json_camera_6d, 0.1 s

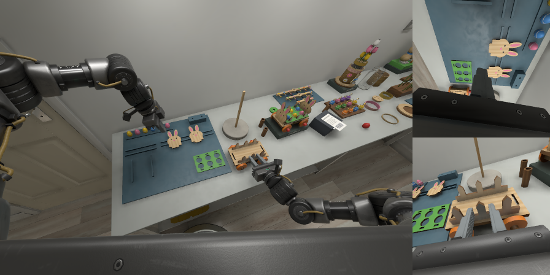R 236 99 754, -28 -52 81, 96 -24 18, 30. L -192 -35 680, 21 55 81, -11 -81 58, 0. Base. Camera 751, 0 -59 -81
{"right": {"position": [0.236, 0.099, 0.754], "rotation": [-0.099, -0.819, -0.566, 0.955, -0.238, 0.176], "gripper": 0.030}, "left": {"position": [-0.192, -0.035, 0.680], "rotation": [-0.972, 0.213, 0.104, -0.114, -0.805, 0.582], "gripper": 0.000}, "base": [0.000, 0.000, 0.000]}

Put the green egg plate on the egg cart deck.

{"right": {"position": [0.239, 0.101, 0.743], "rotation": [-0.099, -0.819, -0.566, 0.955, -0.238, 0.177], "gripper": 0.030}, "left": {"position": [-0.192, -0.036, 0.680], "rotation": [-0.971, 0.213, 0.104, -0.114, -0.805, 0.582], "gripper": 0.000}, "base": [0.000, 0.000, 0.000]}
